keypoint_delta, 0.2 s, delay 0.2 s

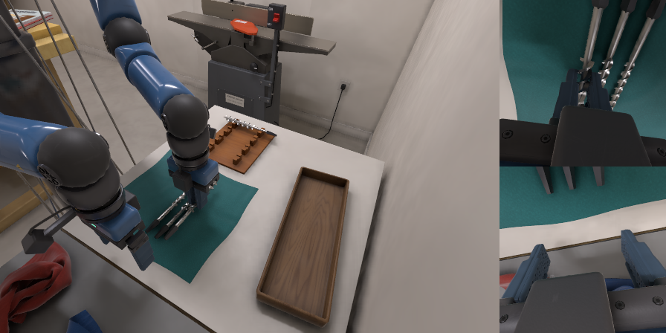R -209 444 242, 0 100 0, 86 0 -50, 88. L -100 465 377, 0 100 1, -88 -1 48, 15. Base. Camera 1323, 3 69 73, 100 -4 0

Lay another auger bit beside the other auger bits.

R500500501500500499500500499 L500520500514500492487499505 B500500500
